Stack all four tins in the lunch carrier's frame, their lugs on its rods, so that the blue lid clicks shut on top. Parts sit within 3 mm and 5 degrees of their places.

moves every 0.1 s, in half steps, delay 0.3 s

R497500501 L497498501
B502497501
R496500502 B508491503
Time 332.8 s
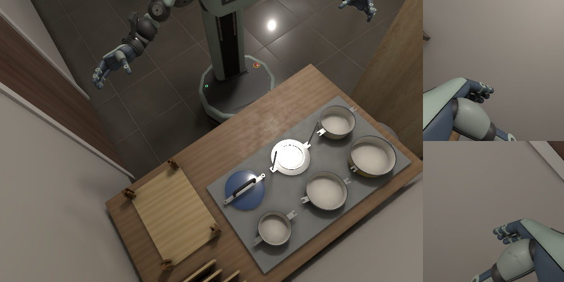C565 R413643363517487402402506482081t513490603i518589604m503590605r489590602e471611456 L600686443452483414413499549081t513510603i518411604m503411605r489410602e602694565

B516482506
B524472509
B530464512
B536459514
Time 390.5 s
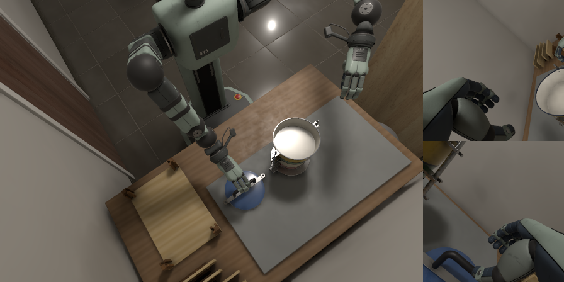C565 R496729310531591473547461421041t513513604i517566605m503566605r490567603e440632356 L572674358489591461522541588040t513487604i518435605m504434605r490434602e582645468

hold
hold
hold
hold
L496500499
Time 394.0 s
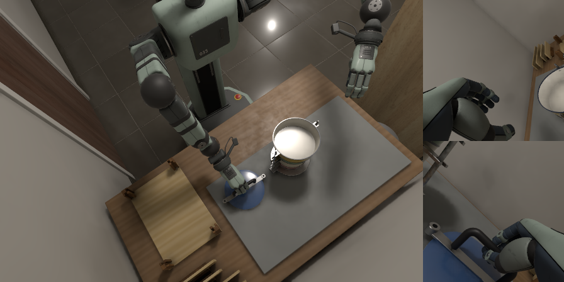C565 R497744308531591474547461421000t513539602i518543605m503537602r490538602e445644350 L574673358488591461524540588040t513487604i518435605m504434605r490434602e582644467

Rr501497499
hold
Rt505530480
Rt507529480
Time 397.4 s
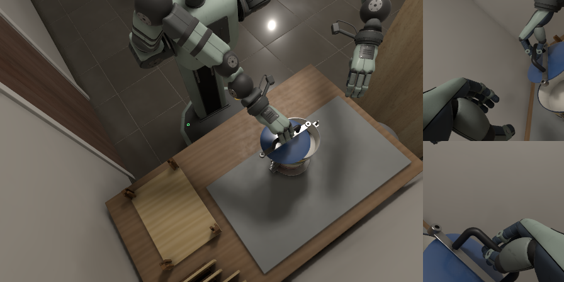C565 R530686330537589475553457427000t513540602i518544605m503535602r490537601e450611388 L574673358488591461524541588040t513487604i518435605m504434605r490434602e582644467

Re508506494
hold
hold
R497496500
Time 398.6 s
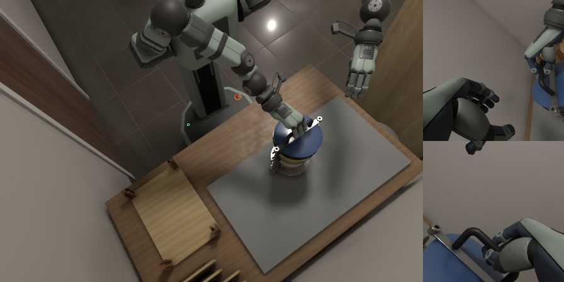C565 R542695338540588475553456428000t513540602i518544605m503535602r490537601e458618384 L574673358488591461524541588040t513487604i518435605m504434605r490434602e582644467

hold
hold
hold
R497498500501500498500t504516492i498487494m501498499r500499499
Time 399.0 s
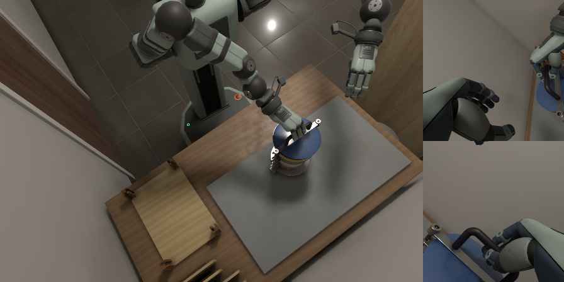C565 R542699338540588475553455428000t513540602i518544605m503535602r490537601e460620382 L574673358488591461524541588040t513487604i518435605m504434605r490434602e582644467

Rt500499500i500501501m500499500r500499500
Rt500498500i501501501m500501500r500501500
Rt499498499i503501500
Rm499502500r500502500
Rt499498499i501501499m499502500r500502500
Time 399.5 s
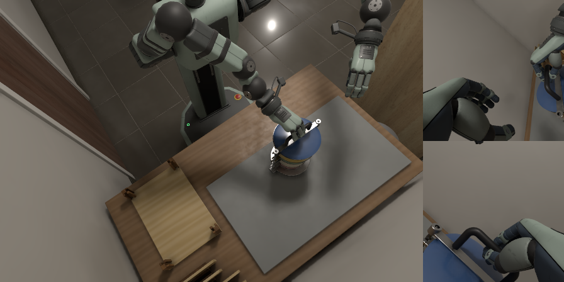C565 R542699338541588476553456428000t514539602i515546606m504535602r490537601e460620382 L574673358488591461524541588040t513487604i518435605m504434605r490434602e582644467

Rt498493501i501504500m499509502r500507500
R497500500t498487502i500508500m499516503r499513501
R499508492t498484502i500510500m500519503r499514501
R502518486t499488502m500514502r500514501
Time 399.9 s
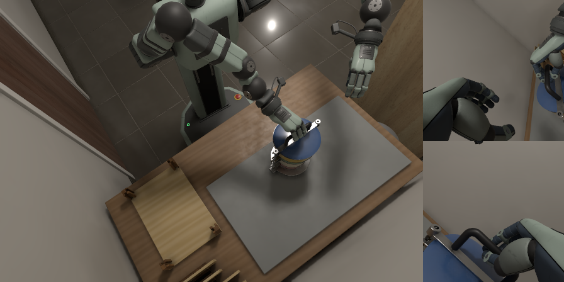C565 R542699338541588476553456428000t514537601i518547606m503535601r490538601e460620382 L574673358488591461524541588040t513487604i518435605m504434605r490434602e582644467

R501524490t500494501m501508501e508520478
R498524499e504520477
R495526503t501499501i499500500e504520477
R497532503t500497502e508522478
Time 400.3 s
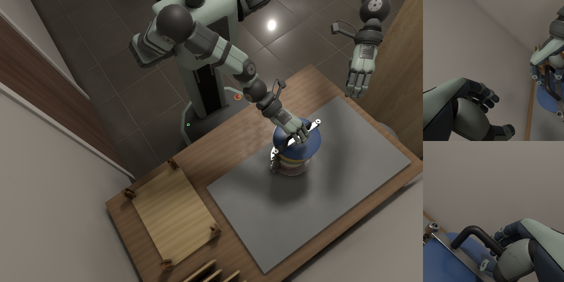C565 R542701336541588476553456428017t512524603i518555606m503552604r489551602e461622380 L574673358488591461524541588040t513487604i518435605m504434605r490434602e582644467

R498528499t500493503e507518485 L500502497502500501500
Rt500489504e508514491
R503522497500500503500t499485505
Rt498483505
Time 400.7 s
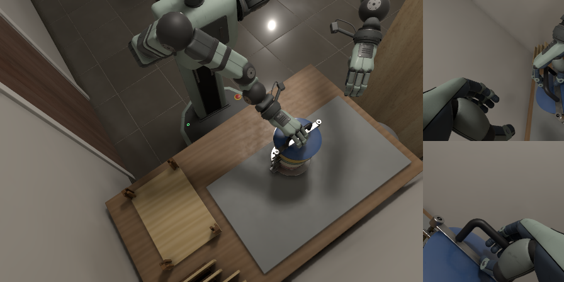C565 R542704336542588475552455428015t513529601i518558606m503557605r490558603e461624376 L573672358488591461525541588040t513487604i518435605m504434605r490434602e582644467

Rt498480504
R500520497t498477504i500501500m500501500r500501500
R500504497t497470503i500504500m500505500r500504500
R497482497t497464501i500508500m500508500r500508500
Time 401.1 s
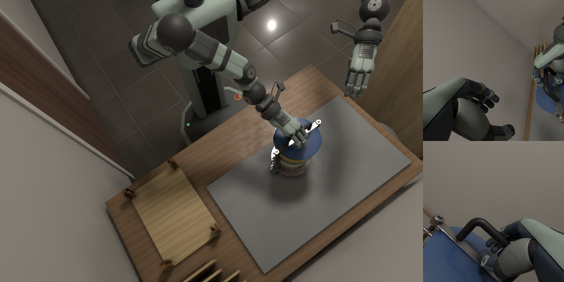C565 R542704336541588475552455428013t514532602i517557606m503557605r490558603e461624376 L573673358488591462524540588040t513487604i518435605m504434605r490434602e582644467

R485456508t497460498i500510500m500510500r500510500
R463436521t497461494i500511500m500511500r500511500
R447422512t499485497i500511500m500511500r500511500
R436428498t501503501i500511500m500511500r500511499
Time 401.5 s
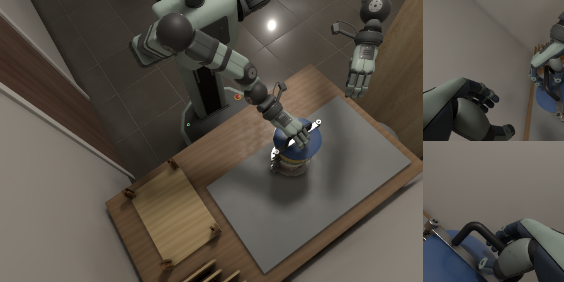C565 R543702335541588475553455428028t514520605i517561606m503562605r489562603e460623377 L574673357487592462524540588040t513487604i518435605m504434605r490434602e582644467

R430444474t501510503i500509500m500509500r500509499
R428458458t501508502
R424464453t500505501r500503500
R425466456
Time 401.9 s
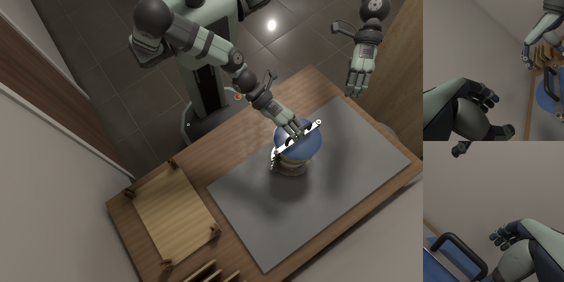C565 R533687337540588475553455428073t512489602i518575606m503575605r489575603e447613381 L574672358488591461524540588040t513487604i518435605m504434605r490434602e582644467

R438470468t500501500
R456478478
R476490488
hold
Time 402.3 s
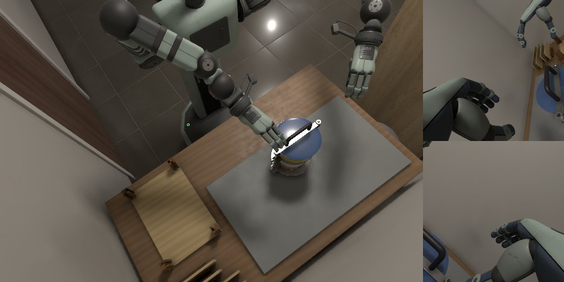C565 R517679327540588475553456428070t512498604i518580606m503580605r489581602e428610378 L574673357488592462524540588040t513487604i518435605m504434605r490434602e582644467

hold
hold
R497498503
hold
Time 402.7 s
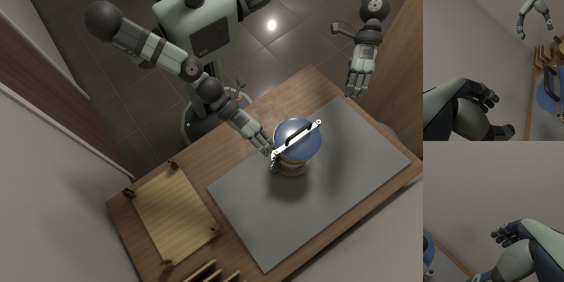C565 R511676324540588475553455428070t512498604i518580606m503580605r489581602e422610377 L574673358488592462524540588040t513487604i518435605m504434605r490434602e582644467

hold
R496500502
hold
hold
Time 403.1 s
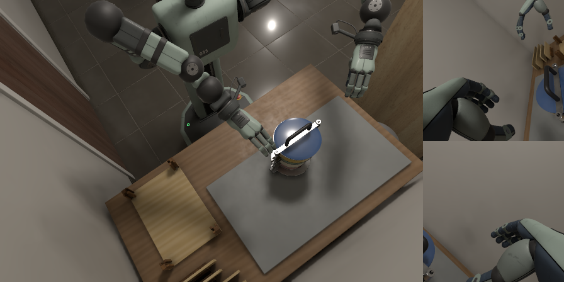C565 R512676324540588475553455428070t512498604i518580606m503580605r489581602e422610377 L574673358488592462524540588040t513487604i518435605m504434605r490434602e582644467

hold
hold
hold
hold
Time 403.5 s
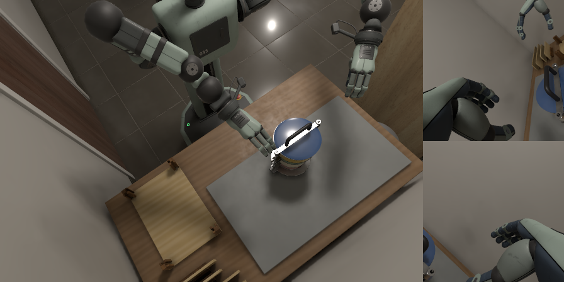C565 R512677324540588475553455428070t512498604i518580606m503580605r489581602e422610377 L574673358488592462524540588040t513487604i518435605m504434605r490434602e582644467

hold
hold
hold
hold
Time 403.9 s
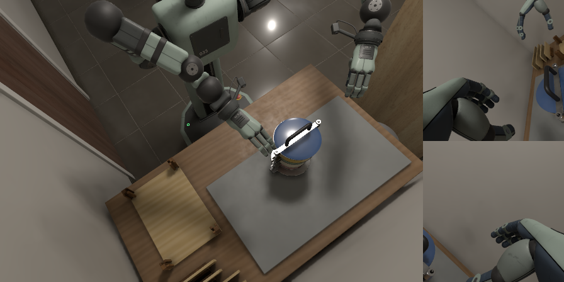C565 R511677324540588475553455428070t512498604i518580606m503580605r489581602e422610377 L574673358488592462524540588040t513487604i518435605m504434605r490434602e582644467

done
